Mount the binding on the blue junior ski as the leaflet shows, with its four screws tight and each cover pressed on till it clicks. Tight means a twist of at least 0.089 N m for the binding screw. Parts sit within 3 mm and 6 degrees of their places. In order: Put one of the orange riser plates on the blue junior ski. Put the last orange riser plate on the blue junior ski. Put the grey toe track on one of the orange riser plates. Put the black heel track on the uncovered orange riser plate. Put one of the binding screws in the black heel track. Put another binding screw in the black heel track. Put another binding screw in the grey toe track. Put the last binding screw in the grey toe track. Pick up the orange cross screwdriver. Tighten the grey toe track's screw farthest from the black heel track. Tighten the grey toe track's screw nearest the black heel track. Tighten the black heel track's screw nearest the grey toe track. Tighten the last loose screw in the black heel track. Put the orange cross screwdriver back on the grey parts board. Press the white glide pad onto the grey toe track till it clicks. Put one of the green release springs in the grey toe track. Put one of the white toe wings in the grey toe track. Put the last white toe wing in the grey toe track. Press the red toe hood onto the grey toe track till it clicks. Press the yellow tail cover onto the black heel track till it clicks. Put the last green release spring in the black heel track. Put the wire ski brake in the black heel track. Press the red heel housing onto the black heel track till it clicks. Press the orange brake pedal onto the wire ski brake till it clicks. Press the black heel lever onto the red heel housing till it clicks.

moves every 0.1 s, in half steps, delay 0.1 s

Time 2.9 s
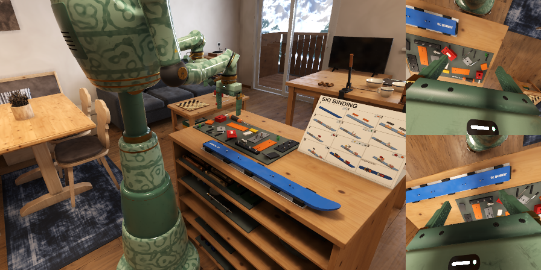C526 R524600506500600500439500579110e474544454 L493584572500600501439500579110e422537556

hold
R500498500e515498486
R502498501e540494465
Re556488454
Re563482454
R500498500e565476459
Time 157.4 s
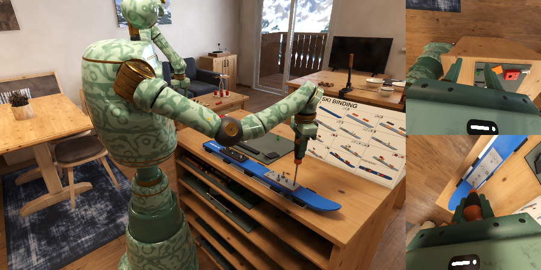C526 R581619440500600501488499599029e515582416 L464622625501600500589500546050e420509619

hold
hold
R500500500500508500500
R500500500500516500500
R500498500500512500500
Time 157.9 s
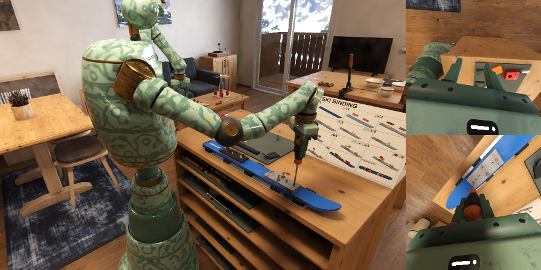C526 R582619440500600501491499600029e516581416 L464622625501600500589500546050e420509619

hold
R498494499
R498490499
R500492500
hold
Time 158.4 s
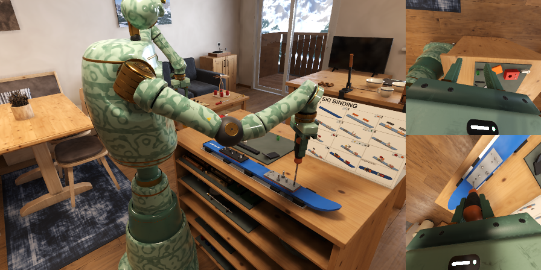C526 R581618440500600501495499600029e516581416 L464622625501600500589500546050e420509619

hold
hold
R498492499
R498484499500492500500
R500480500498452499500
R499480502498410499500
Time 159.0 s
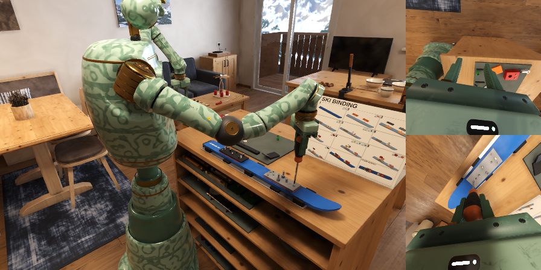C526 R582616440500600501492499600029e516580416 L464622625501600500589500546050e420509619

R499480502498392499500
R499480502498388499500e506482487
R495480506500388500500e504478478
R487482512500388500500e503480477
R484482519500386500500e502482479
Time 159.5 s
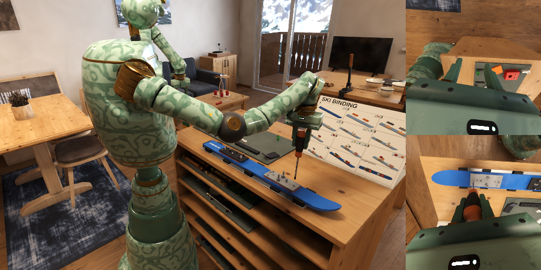C526 R581611441500600499413500550029e517577414 L464622625500600500589500546050e420509619

R481482524500386500500e502484483
R479486528500386500500e503486486
R475492532500386500500e500492491
R472494533500388500500e498498495
R470496537500388500500e499498497
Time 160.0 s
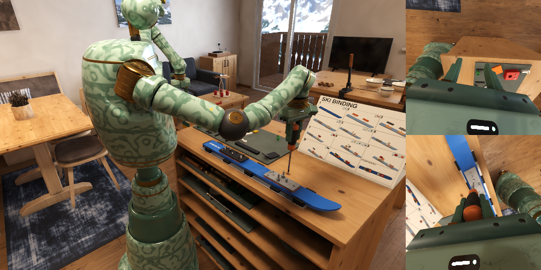C526 R576608448500600499415500447029e518573410 L464622625500600500589500546050e420509619

R470500538500388500500e499502502
R472502538500386500500e499504502
R475506532500386500500e501502503
R477506529500388500500e499508506
R478508527500388500500e499508506
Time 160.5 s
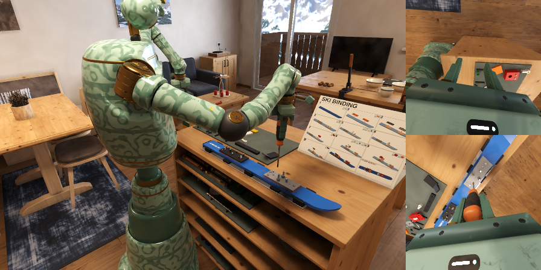C526 R568608457500600499506499400029e518573410 L464622625500600500589500546050e420509619

R479510523500386500500e496510507
R489512513500386500500e496512504
R496516504500396500500
R498518499500436500500
R500516500500478500500
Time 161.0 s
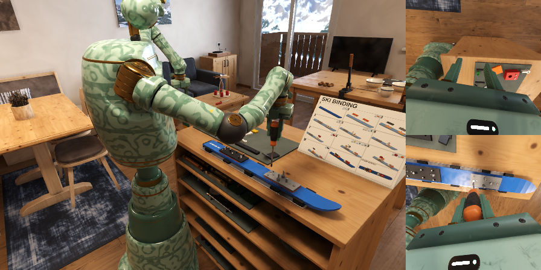C526 R564612462500600500589500455029e517577412 L464622625501600500589500546050e420509619

R498510499500496500500
hold
hold
hold
R500504500
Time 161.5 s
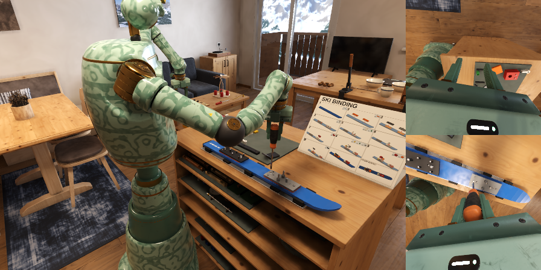C526 R564614462500600500594500465029e516579412 L464622625501600500589500546050e420509619

R500508500
R500508500
R500508500
R498510499
R498512499
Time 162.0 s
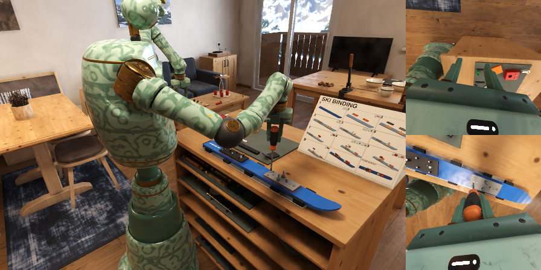C526 R564616462500600500594500465029e515581413 L464622625501600500589500546050e420509619

hold
hold
R500504500
hold
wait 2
R500504500500548500500
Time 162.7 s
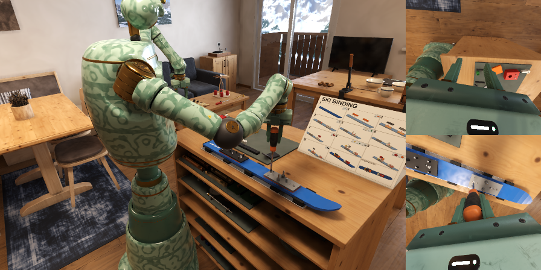C526 R564617462500600500594500465029e515582413 L464622625501600500589500546050e420509619

R500504500500596500500
R501504498500614500500
R501504498500616500500e503488490
R501504498500618500500
R501504498500618500500
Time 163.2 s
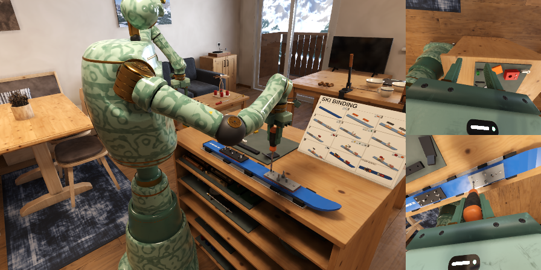C526 R564617462500600500541500409029e516578411 L464622625501600500589500546050e420509619

R501504498500618500500
R501504498500616500500
R499502497500616500500e502488492
R499502497500616500500
R498502499500616500500
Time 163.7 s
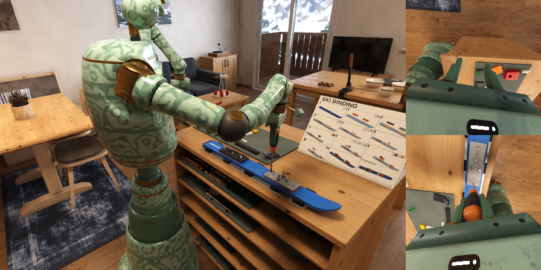C526 R564618462500600500438500422029e517573408 L464622625501600500589500546050e420509619

R500502500500616500500
R500502500500616500500
R498502499500616500500
R498502499500614500500
R500502500502614501500
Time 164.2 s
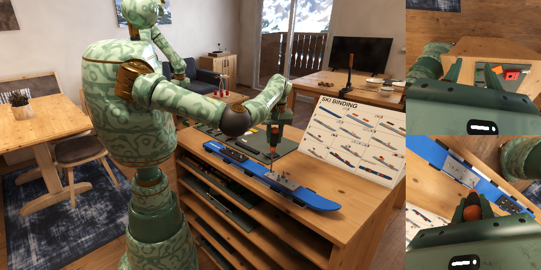C526 R564618462500600500402500520029e518568406 L464622625501600500589500546050e420509619

R500502500502616501500e502490496
R500502500502616501500
R500502500502616501500
R499502502502616501500
R499502502502616501500
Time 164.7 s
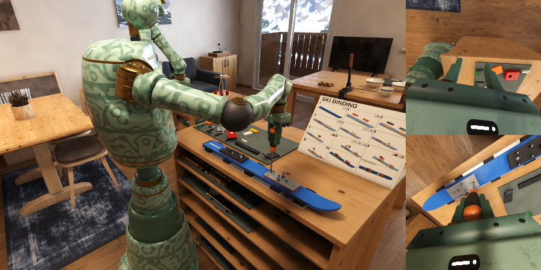C526 R564618462500600500473500596029e519563405 L464622625501600500589500546050e420509619

R499502502502616501500
R499502502503614499500
R499500502503604499500
R499494502502552501500
R499486502500488500500
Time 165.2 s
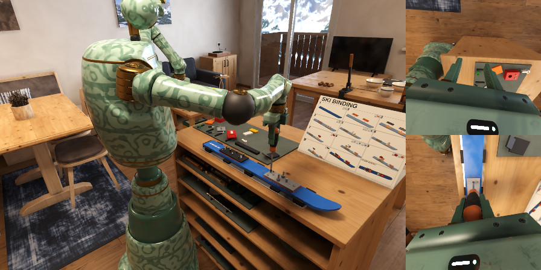C526 R564618462500600499571500570029e520558404 L464622625501600500589500546050e420509619

R499486502500436500500
R498494499500402500500
R499500497500390500500
R501500498498388499500e495526502
R501500498498388499500
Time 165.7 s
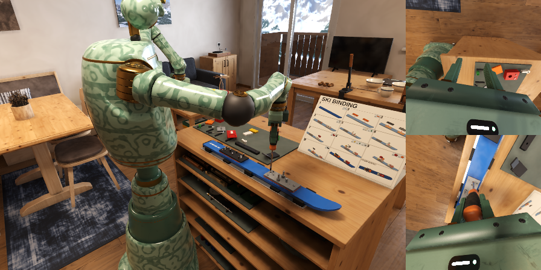C526 R564616462500600500520500598029e520559404 L464622625501600500589500546050e420509619

R498500499498388499500
R499498497498388499500
R501498498498386499500
R501500498500386500500
R500500500500388500500
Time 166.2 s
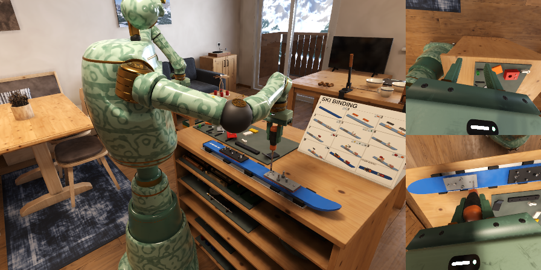C526 R564616462500600500424500564029e519565405 L464622625501600500589500546050e420509619

R500500500498388499500
R500498500498388499500e494524508
R500500500498386499500
R500500500498386499500
R500498500500388500500
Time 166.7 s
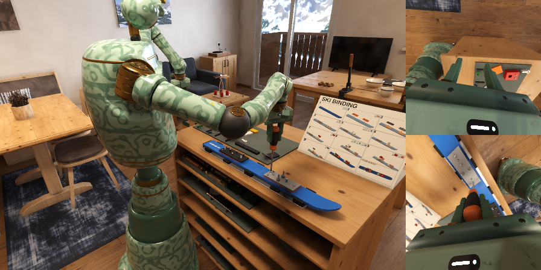C526 R564616462500600500407500464029e518571407 L464622625501600500589500546050e420509619

R500498500500388500500
R500500500501386498500
R499500502499386497500e492524512
R497500501498388499500
R497500501498388499500
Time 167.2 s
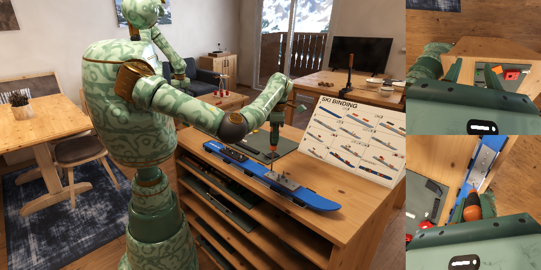C526 R564616462500600500487500401029e517576410 L464622625500600500589500546050e420509619

R500500500500388500500
R500500500500396500500e495522515
R498500499500434500500
R498502499
R500504500500496500500
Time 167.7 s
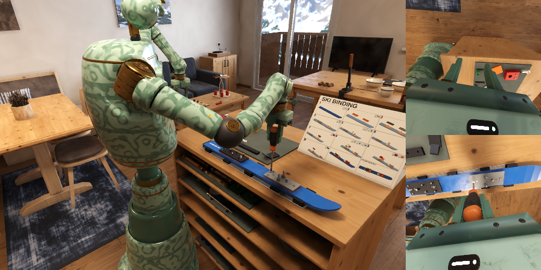C526 R564617462500600500571500430029e515581413 L464622625500600500589500546050e420509619

R500510500
R498508499
hold
hold
hold
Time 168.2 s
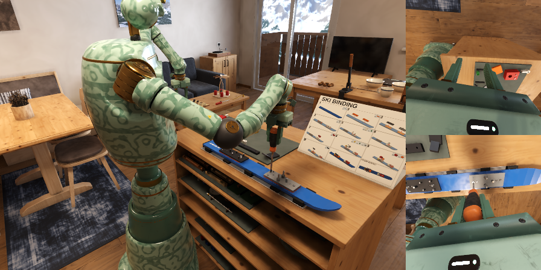C526 R564618462500600500572500431029e515582413 L464622625501600500589500546050e420509619

R500504500500550500500
R500506500500598500500
R501506498500616500500
R501506498500618500500e503490490
R501506498500618500500
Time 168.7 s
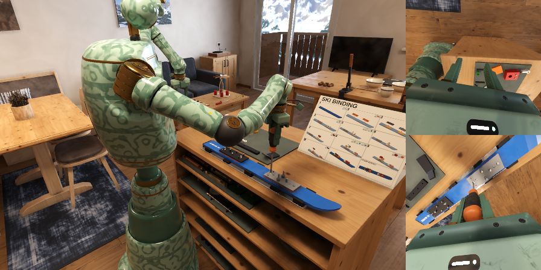C526 R564618462500600500512500401029e516578411 L464622625501600500589500546050e420509619

R501506498500618500500
R501506498500618500500
R501504498500618500500
R499504497500618500500e500490491
R499504497501618498500
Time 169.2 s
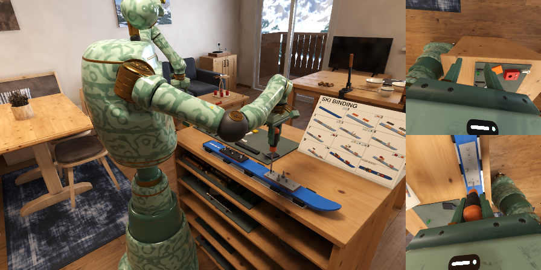C526 R564618462500600500417500444029e517574409 L464622625501600500589500546050e420509619

R498504499501618498500
R500504500500618500500
R500504500502618501500
R500504500502620501500
R498504499500620500500
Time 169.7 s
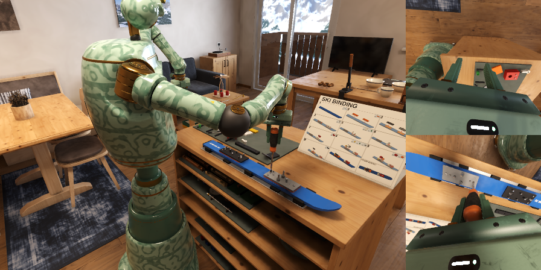C526 R564618462500600500413500549029e518569407 L464622625501600500589500546050e420509619

R500504500500618500500
R500504500503618499500e502492496
R500504500503618499500
R499504502503618499500
R499504502502618501500
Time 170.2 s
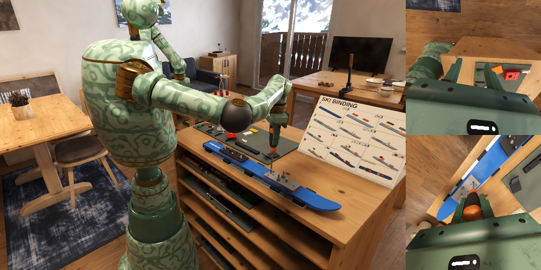C526 R564618462500600499504501600029e519565405 L464622625501600500589500546050e420509619

R499504502502618501500
R500502500503608499500
R500496500503554499500
R500490500500490500500
R500488500500438500500
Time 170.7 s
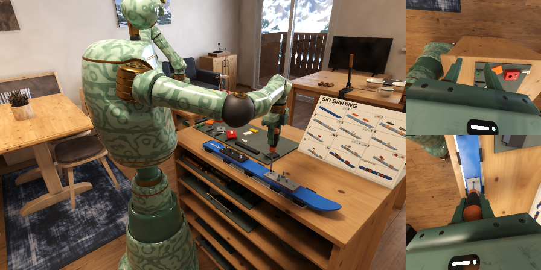C526 R564618462500600500572500569029e520560405 L464622625500600500589500546050e420509619

R498494499500404500500
R498498499500390500500
R498500499498388499500e496526504
R501500498498388499500
R501500498498386499500
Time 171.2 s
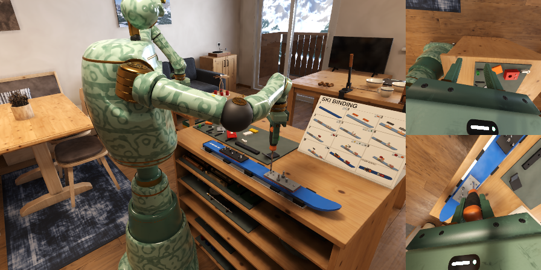C526 R564617462500600500488500599029e519564405 L464622625501600500589500546050e420509619

R501498498498386499500
R498500499500388500500
R498500499500388500500
R500500500498388499500
R500498500498386499500
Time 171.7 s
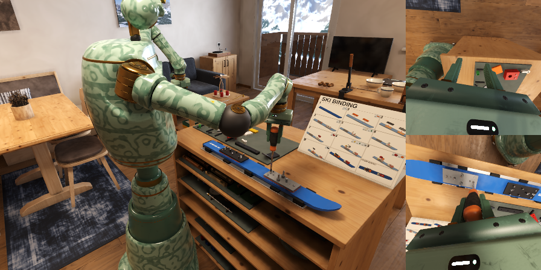C526 R564617462500600500407500537029e518569406 L464622625501600500589500546050e420509619

R500498500498386499500e495524511
R501500498498388499500
R501500498498388499500
R500500500500388500500
R499500502500386500500
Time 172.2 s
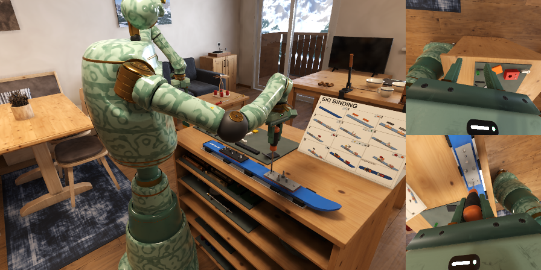C526 R564617462500600499423500436029e517574409 L464622625501600500589500546050e420509619

R500498500500386500500
R500500500498388499500e492522512
R497500501501388498500
R497500501500388500500
R500498500498386499500e494520517
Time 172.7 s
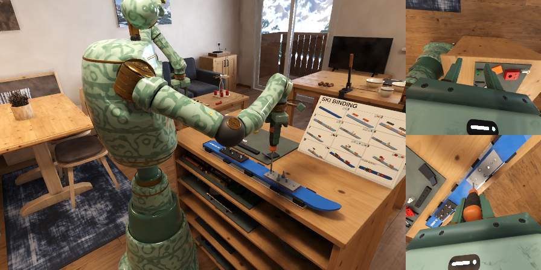C526 R564617462500600500519500402029e516579411 L464622625501600500589500546050e420509619

R500500500498394499500
R500500500500434500500e500502500
R497502501
R498506499
R498510499
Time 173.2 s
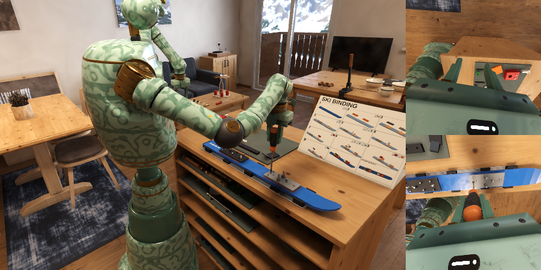C526 R564618462500600500572500431029e515581413 L464622625500600500589500546050e420509619

R500508500500500500500
hold
hold
R501506498500548500500
R501506498500598500500
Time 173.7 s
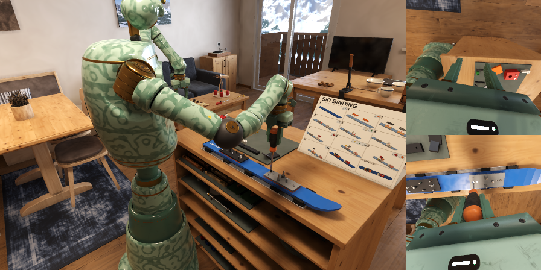C526 R564618462500600500569500428029e515582414 L464622625501600500589500546050e420509619

R501506498501616498500
R501506498500618500500
R501506498500618500500
R501506498500618500500
R499506497501620498500e501490489
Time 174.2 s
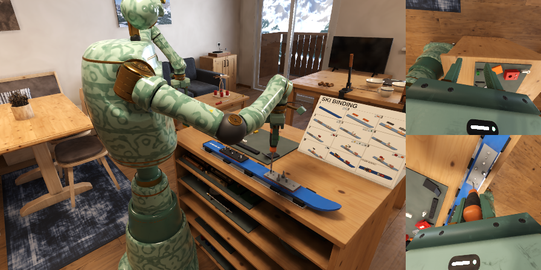C526 R564618462500600500469500405029e517576410 L464622625501600500589500546050e420509619

R499506497501620498500
R501506498502618501500
R501506498502618501500
R500506500500618500500
R500506500500618500500e503490495
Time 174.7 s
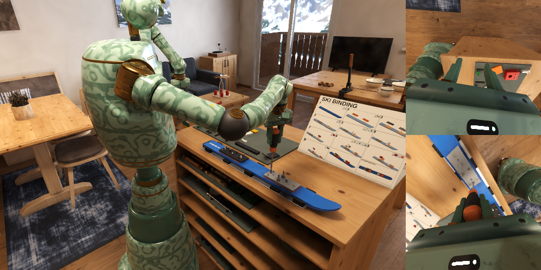C526 R564618462500600500401500485029e518572407 L464622625501600500589500546050e420509619

R500504500500618500500
R498504499501618498500
R498504499503620499500
R500504500503620499500
R500504500502618501500
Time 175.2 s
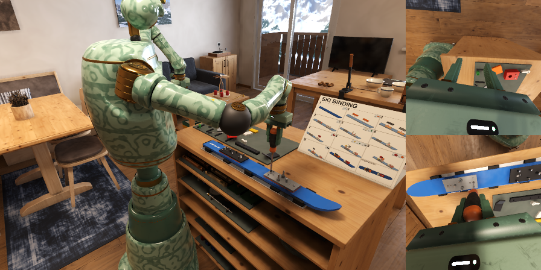C526 R564619462500600500442500582029e519567406 L464622625501600500589500546050e420509619

R500504500502618501500e501490498
R499504502502618501500
R499504502501618498500
R499504502503618499500
R502504501503608499500
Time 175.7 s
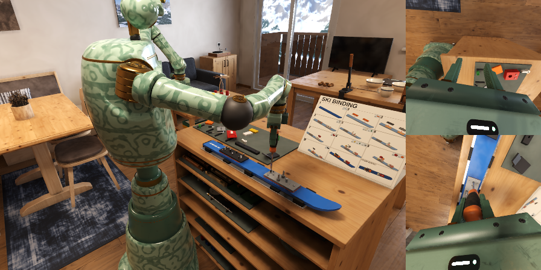C526 R564619462500600499546501589029e520563405 L464622625501600500589500546050e420509619

R502496501502554501500
R500490500502492501500
R498490499501438498500
R499494497501404498500
R499498497500390500500
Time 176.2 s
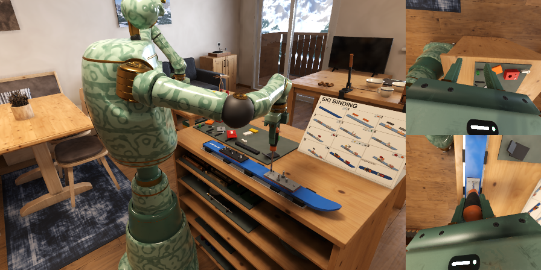C526 R564618462500600500549500587029e520561405 L464622625501600500589500546050e420509619

R501500498498388499500
R500500500498388499500e496524504
R498498499498386499500
R499500497498386499500
R501500498498388499500
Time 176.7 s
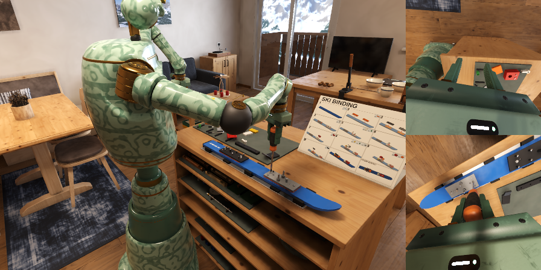C526 R564617462500600500448500585029e519566405 L464622625501600500589500546050e420509619

R500500500498388499500
R500500500498388499500
R500498500498386499500
R500498500498386499500e495524511
R500500500500388500500
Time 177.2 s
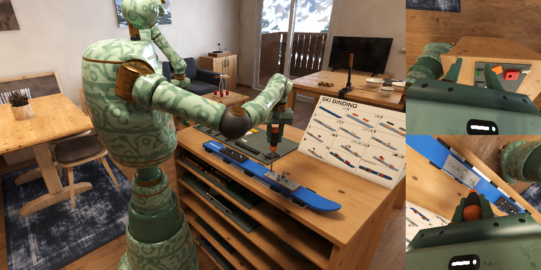C526 R564617462500600500400500495029e518570407 L464622625501600500589500546050e420509619

R500500500500388500500
R500500500498388499500
R500500500498388499500
R500498500500386500500
R498500499500386500500e492524512
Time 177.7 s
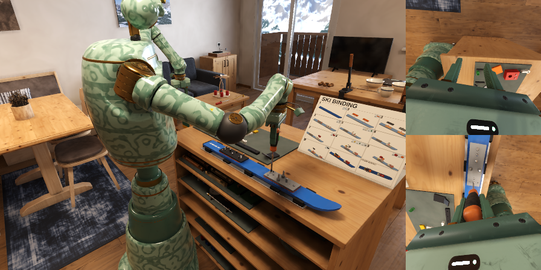C526 R565617462500600499456499410029e517575410 L464622625501600500589500546050e420509619

R497500501501388498500
R499500502499388497500
R500498500498386499500
R498500499500394500500e495518515
R498500499500436500500
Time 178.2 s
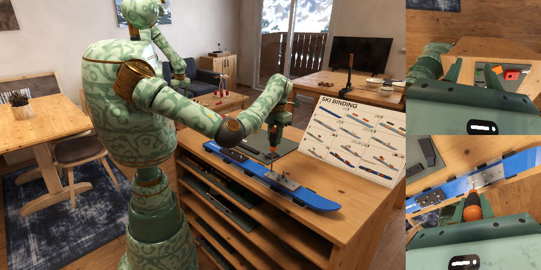C526 R564617462500600500558500418029e515581413 L464622625501600500589500546050e420509619

R497502501500478500500
R500506500
R500512500500500500500
hold
hold
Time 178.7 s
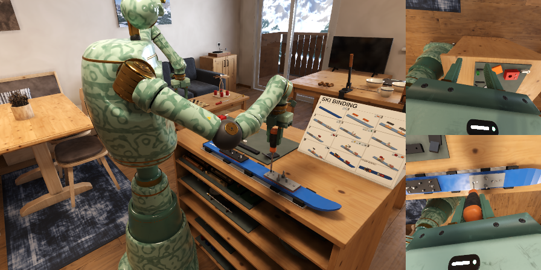C526 R564618462500600500572500431029e514583414 L464622625501600500589500546050e420509619

hold
R501506498500548500500
R501506498500598500500
R501506498500616500500e504490488
R501506498500618500500
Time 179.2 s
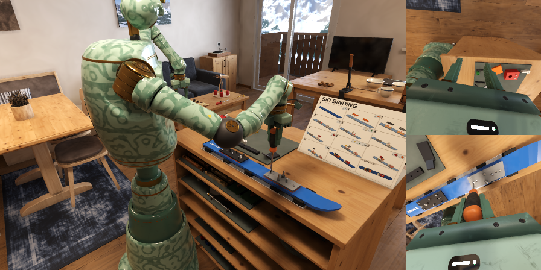C526 R564619462500600500534500406029e515581413 L464622625501600500589500546050e420509619

R501506498502618501500
R501506498502618501500
R500506500500620500500e502490492
R500506500500620500500
R498506499501618498500
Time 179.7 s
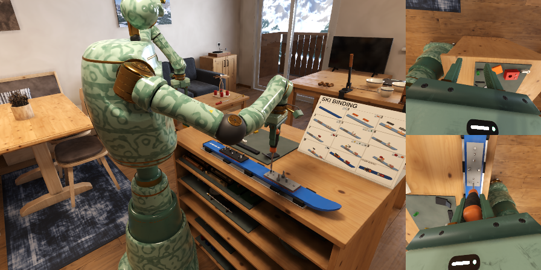C526 R565619462500600499431499427029e516577410 L464622625501600500589500546050e420509619

R498506499503618499500
R501506498503618499500
R500506500502618501500e501490494
R500506500500618500500
R500506500501620498500
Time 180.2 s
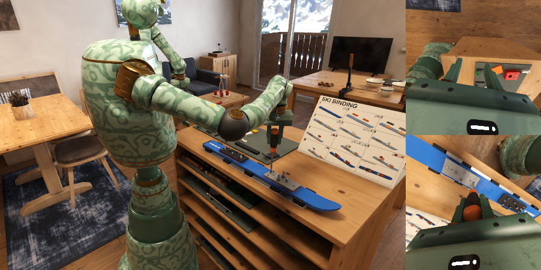C526 R564619462500600499404500528029e517572408 L464622625501600500589500546050e420509619

R500506500503620499500
R500506500503618499500
R500506500503618499500
R501506503501618498500
R501504503501618498500e502492496
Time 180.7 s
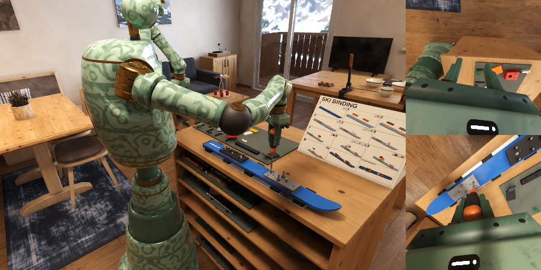C526 R564619462500600500482500598029e519567406 L464622625501600500589500546050e420509619

R502504501503618499500
R502504501503620499500
R502504501503608499500
R500498500501554498500
R500490500501492498500
